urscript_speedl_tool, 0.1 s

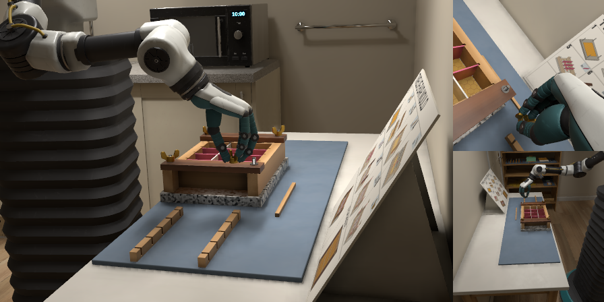R 2 263 1034, 6 100 1, 99 -6 15, 7, tips 15 34 125, 21 56 126, 3 56 125, -12 58 121, -28 51 109. Base. Camera 387, -1 24 97, 100 4 0

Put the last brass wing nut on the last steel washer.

speedl(in_tool([0.042, 0.050, -0.006, 0.00, 0.04, -0.60]), a=5)
rq_move(255)
set_thumb([0.000, 0.000, 0.000])
set_index([0.000, 0.000, 0.000])
set_middle([0.000, 0.000, 0.000])
set_ring([0.000, 0.000, 0.000])
set_little([0.000, 0.000, 0.000])
set_base([0.000, 0.000, 0.00])
